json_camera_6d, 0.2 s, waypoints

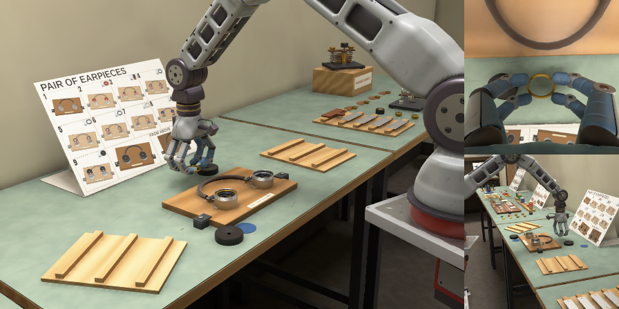R -102 40 1319, 2 94 34, -63 28 -72, 31, tips 18 -25 130, 18 23 130, -18 23 131, -18 -24 131. Camera 1336, -2 -94 -34
{"arm": {"position": [-0.102, 0.040, 1.319], "rotation": [0.775, 0.201, -0.599, -0.631, 0.279, -0.724], "gripper": 0.031, "thumb": [0.018, -0.025, 0.130], "index": [0.018, 0.023, 0.130], "middle": [-0.018, 0.023, 0.131], "ring": [-0.018, -0.024, 0.131]}}

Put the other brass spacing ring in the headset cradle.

{"arm": {"position": [-0.053, 0.020, 1.297], "rotation": [0.775, 0.198, -0.601, -0.632, 0.279, -0.723], "gripper": 0.016, "thumb": [0.018, -0.023, 0.130], "index": [0.018, 0.019, 0.130], "middle": [-0.018, 0.019, 0.130], "ring": [-0.018, -0.020, 0.130]}}
